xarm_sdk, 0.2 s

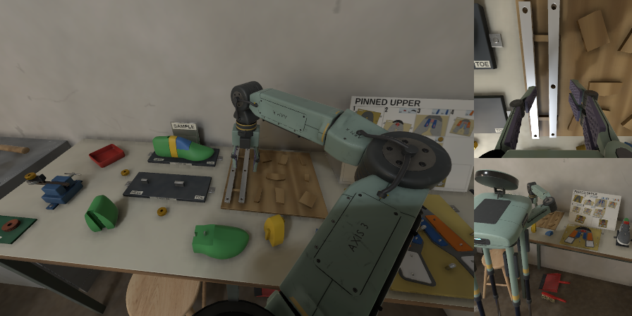R 736 -55 58, 0 0 -100, -16 -99 0, 59. Base. Camera 241 -4 490, 77 -3 -63, -4 -100 0
arm.set_servo_cartesian([735.7, -54.8, 57.7, 179.8, 0.2, -9.0])
arm.set_gripper_position(414)
base.move(0.0, 0.0, 0.0)

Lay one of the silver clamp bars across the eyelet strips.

arm.set_servo_cartesian([736.2, -54.9, 54.7, 179.9, -0.3, -9.0])
arm.set_gripper_position(237)
base.move(-0.3, -0.2, 0.0)
